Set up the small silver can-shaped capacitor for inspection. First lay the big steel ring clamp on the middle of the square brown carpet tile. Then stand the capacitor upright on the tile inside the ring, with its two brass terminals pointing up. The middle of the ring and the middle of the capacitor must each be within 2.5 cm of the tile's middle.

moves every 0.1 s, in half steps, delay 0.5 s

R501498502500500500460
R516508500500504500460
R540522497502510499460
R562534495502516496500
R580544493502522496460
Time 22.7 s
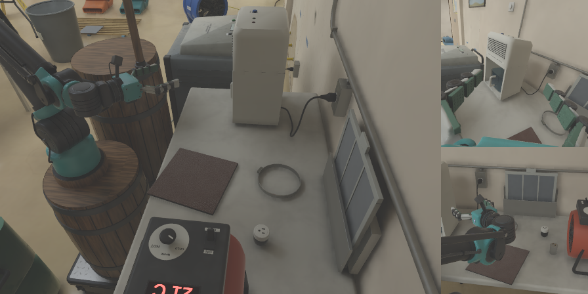C542 R453615465577507563563500423116

R589550493501528497460
R591552492501530497465
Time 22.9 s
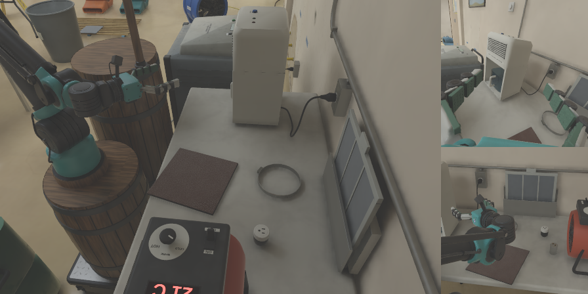C542 R454616465578507562562500422116

R590550490501532497500
R590550487502534499500
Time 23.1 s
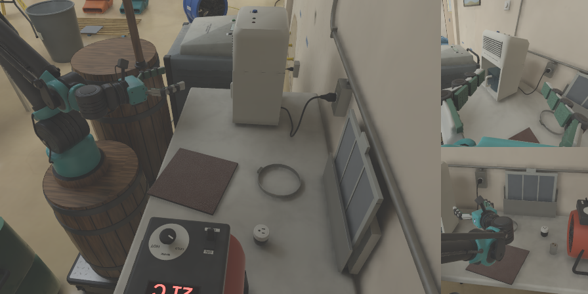C542 R461620464582505558558500418098

R588550486500536500500
R583548487500536500500
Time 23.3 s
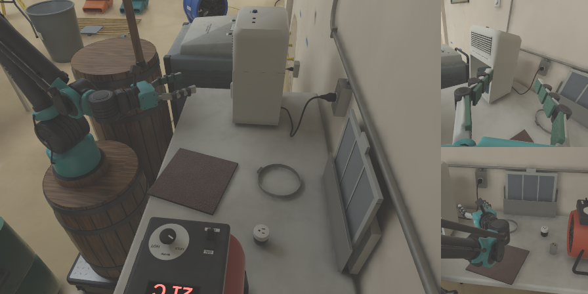C542 R473627463588502547547500412062

R579548487500536500500
R576548487498536501500
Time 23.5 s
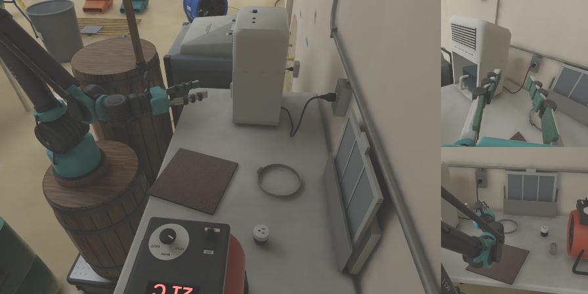C542 R483633462593500536536500407049

R571546485499536503500
R564546487500534504500
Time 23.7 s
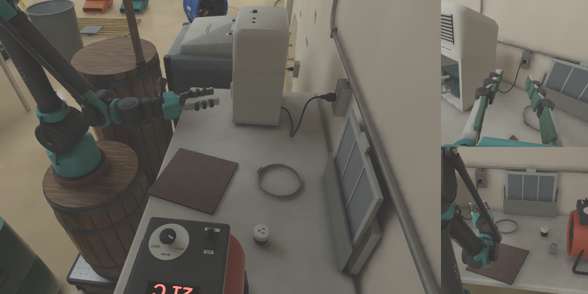C542 R493638460597500522522500403049

R557548489500532512500
R553550491502528522500
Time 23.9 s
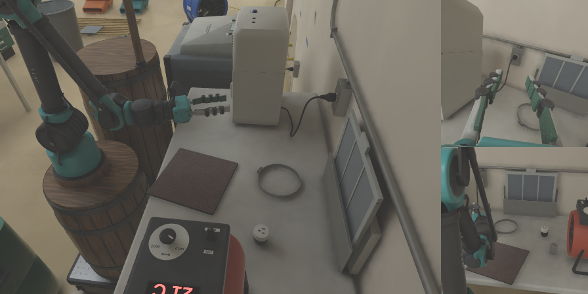C542 R500642459599499512512500401049

R545550494506522529500
R542548496508516533500
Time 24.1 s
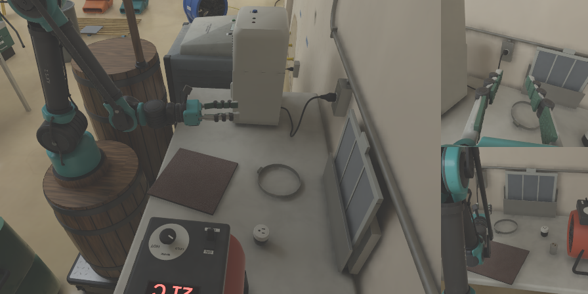C542 R508648457600500499499501400049

R538548498508512533500
R537550499509510534500
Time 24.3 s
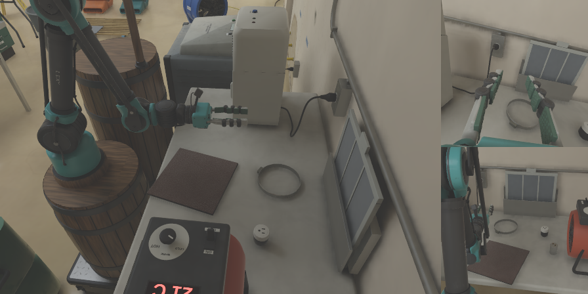C542 R515654456599503486486500401049

R537552499509506534500
R537554499511504533500
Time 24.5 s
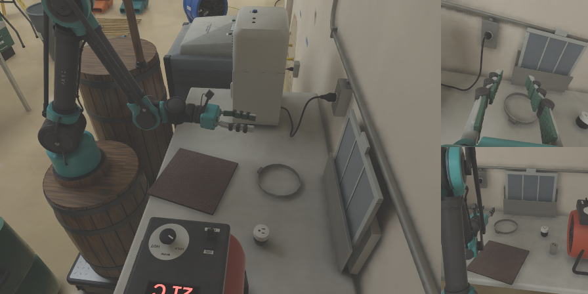C542 R521661455596517477476501403049

R537554499512500535500
R536556497511496533500
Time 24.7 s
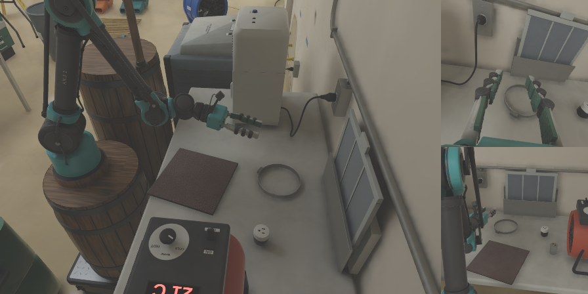C542 R525665455593526474473500404049

R532554495509496527500
R527548495506498517500
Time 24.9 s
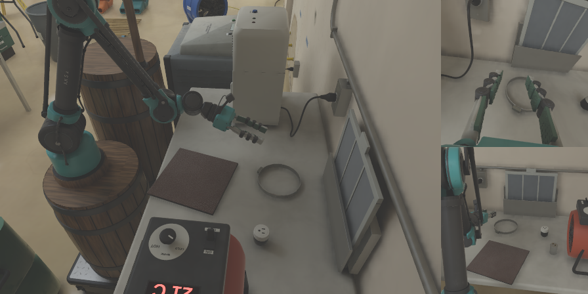C542 R529672454588539473470500405049

R517534497503498510500
R506514499
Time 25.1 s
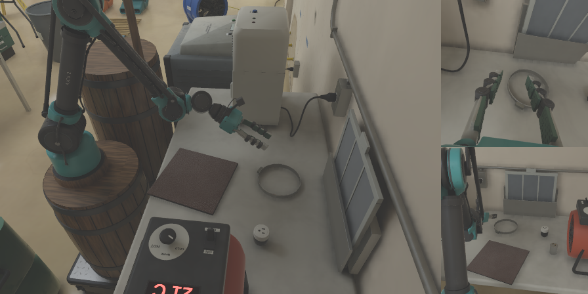C542 R534680454580554475470500405049

hold
hold
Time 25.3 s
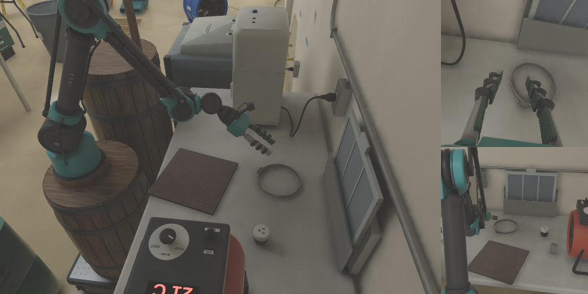C542 R538686453575562478471500404049

hold
hold
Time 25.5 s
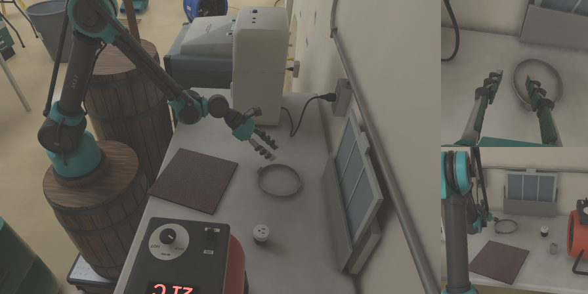C542 R540690453574564479472501404049

R497494499
hold
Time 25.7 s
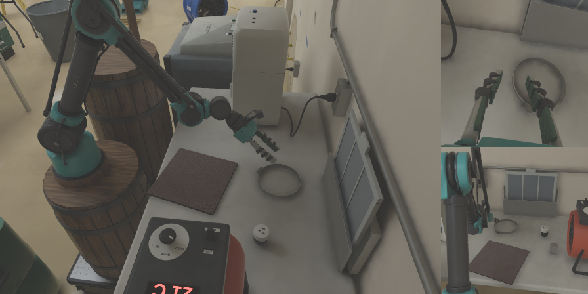C542 R540690453574564479472501404049

hold
R498496501
hold
R501500502
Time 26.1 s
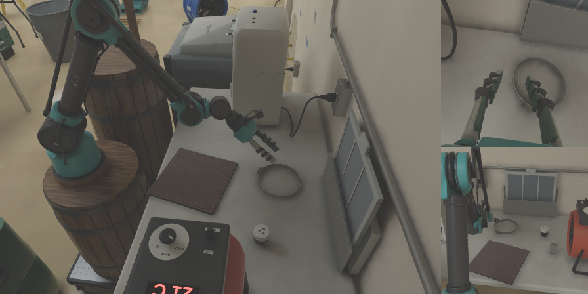C542 R540689453574564479472501404049

R512518497
R525536494
R531542493
R526538493498500501460
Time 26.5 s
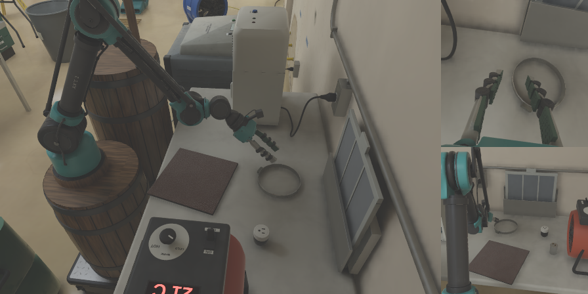C542 R540689453574564479472501404049

R520526495498500501460
R512516497500500500460
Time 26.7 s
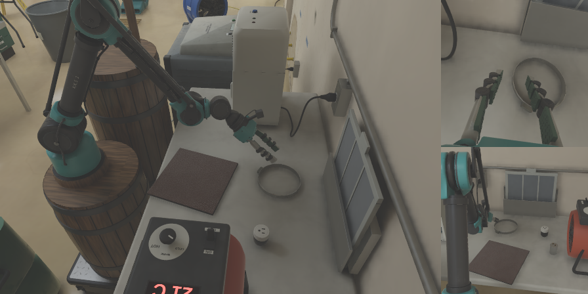C542 R541691453574564479472501404049

R506506499
hold
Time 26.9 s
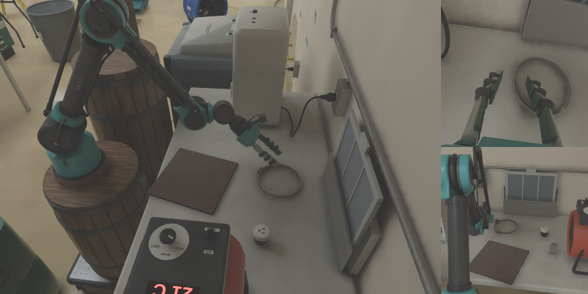C542 R545697452574564479472500404049

R498498501500500500460
R498498501500500500470
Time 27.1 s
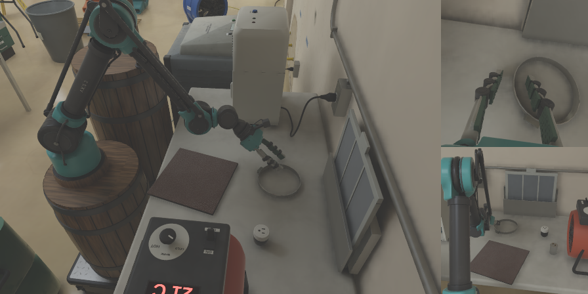C542 R548700451573564478472500404049

hold
hold
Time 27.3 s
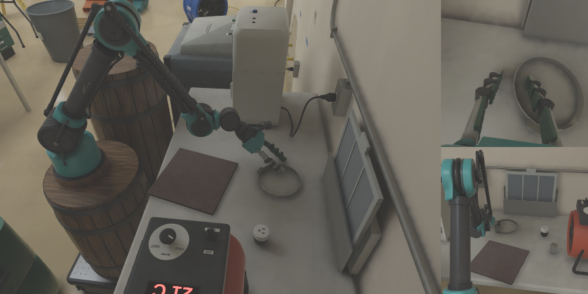C542 R548701451573564479472500404036

hold
hold
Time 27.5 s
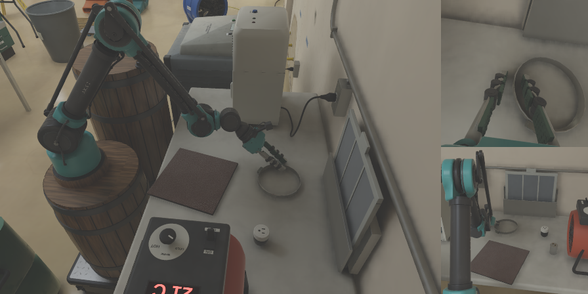C542 R548701451573564479472500404017

R493472500500502500500
R484444500500506500500
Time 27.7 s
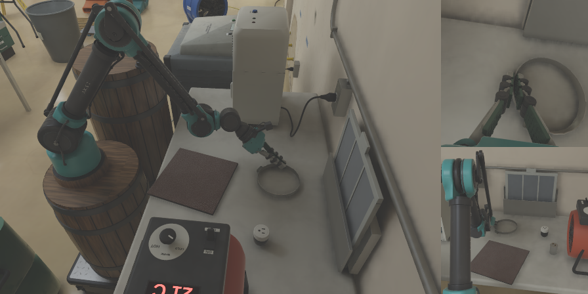C542 R548701451573565479472500404004

R465430500499512498500
R445430498499520498500
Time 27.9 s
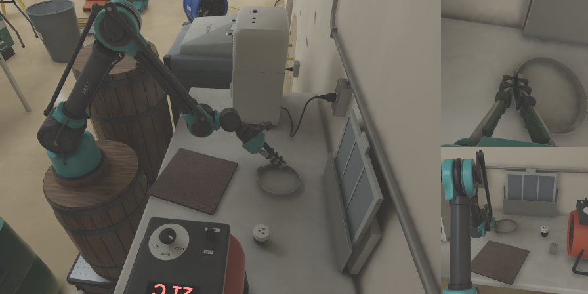C542 R548701451573565479472500404004

R425448496499528498500
R411470496497530499500
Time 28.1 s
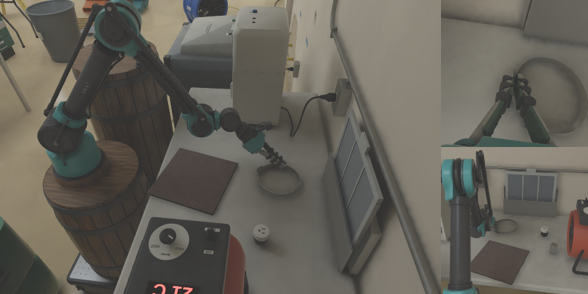C542 R547697451573565478471500404004

R405488497498532501500
R402496496500534500500
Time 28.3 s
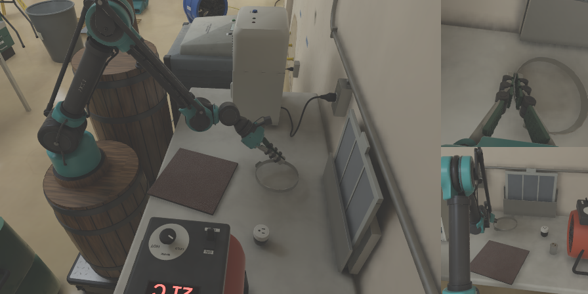C542 R543690451572565474465500406004

R402498496500534500500
R402498496498534501500
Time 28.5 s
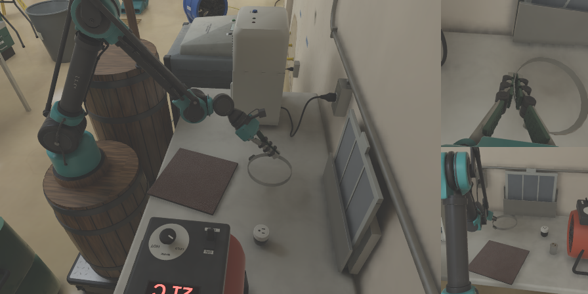C542 R536685450569565468458501409004

R402500496499534503500
R402500496499532503500
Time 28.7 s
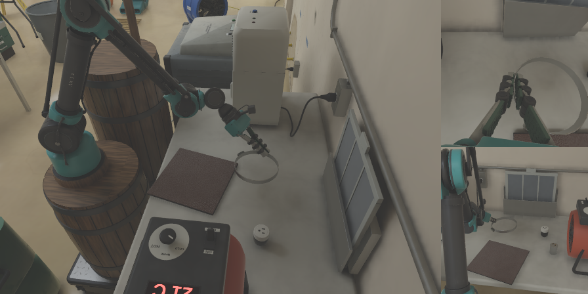C542 R523684450564564458445501417004

R405500497498530501500
R410504498500526500500
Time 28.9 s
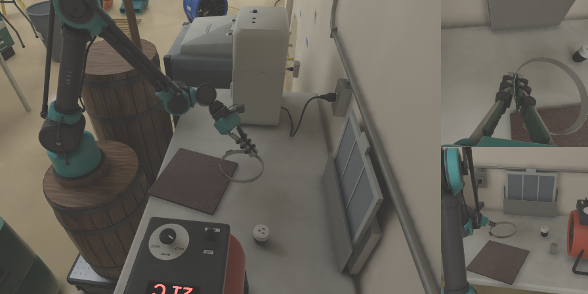C542 R512684449559564450435501424004

R431512498501518502500
R452518499499510503500
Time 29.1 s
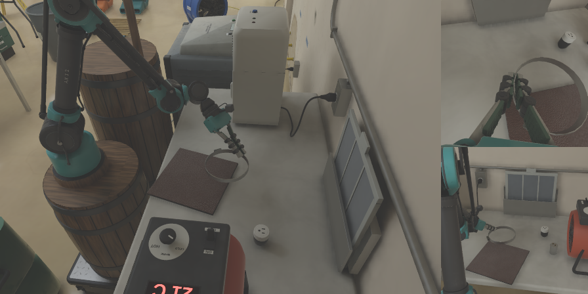C542 R502684449552564443426501433004

R475512501
R491502501501502502500
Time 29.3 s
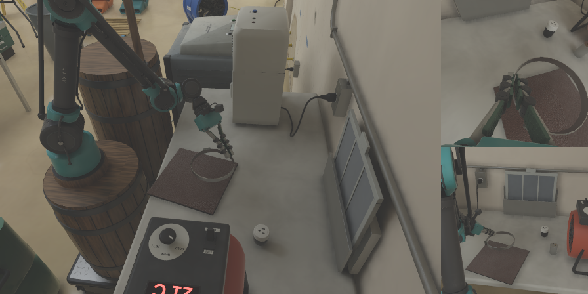C542 R494684448547564439420501439004

hold
hold
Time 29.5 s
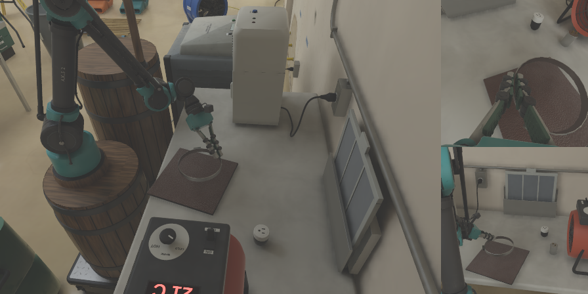C542 R486685448543564436416501445004

hold
hold
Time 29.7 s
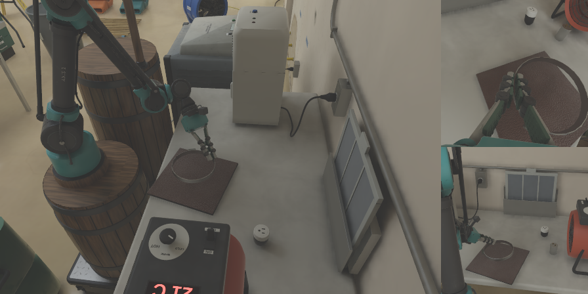C542 R483687448541564435416500446004

R498500501
hold
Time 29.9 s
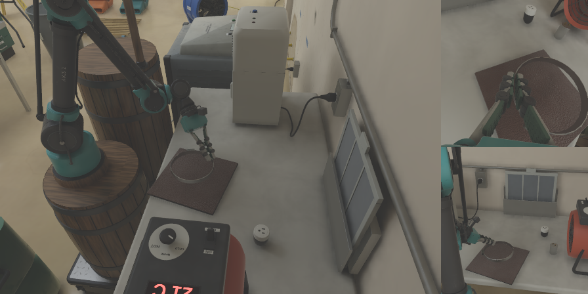C542 R483687448541565435415500447004

R499498503
hold
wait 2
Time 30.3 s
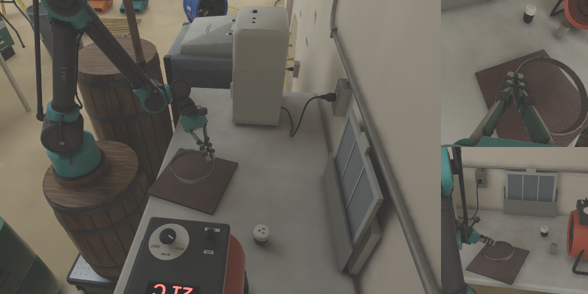C542 R483687448541565435415500447004

R501518502
R503538501
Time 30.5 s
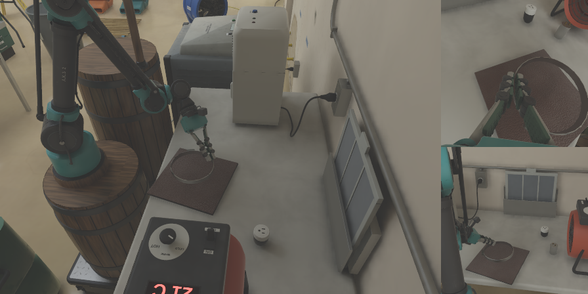C542 R483687448541565435415500447004

R504542502
R501534502
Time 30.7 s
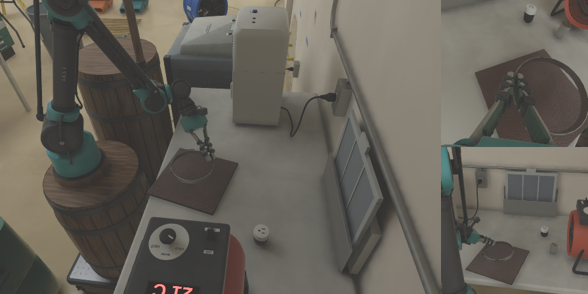C542 R483687448541565435415500447004

R501524502
R498516501500500500529
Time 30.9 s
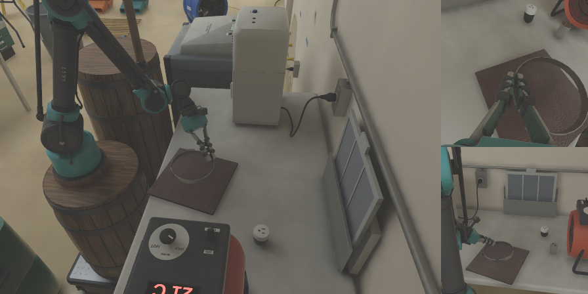C542 R483691448541564435415500447004

hold
R498500501
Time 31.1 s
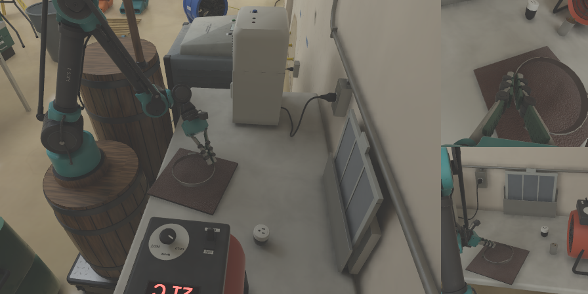C542 R484695448541564435415500447004

hold
hold
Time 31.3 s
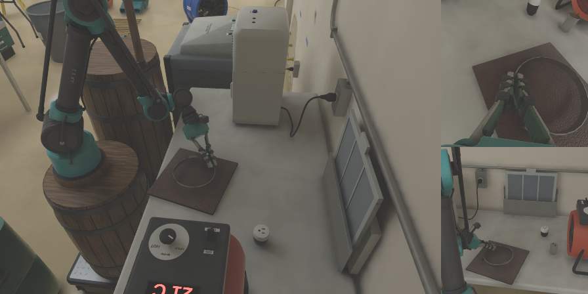C542 R484698448541564435415500447004

hold
hold
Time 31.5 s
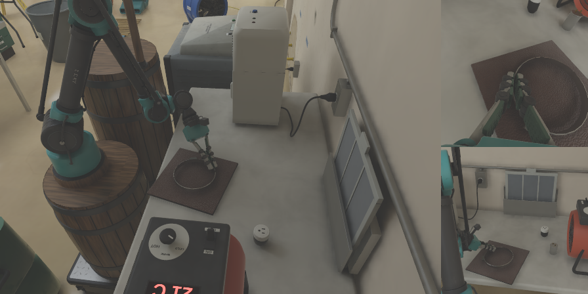C542 R484699448541564435415501447004

hold
hold
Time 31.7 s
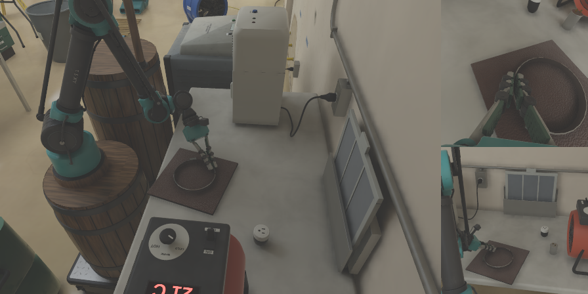C542 R484699448541564435415500447014

hold
hold
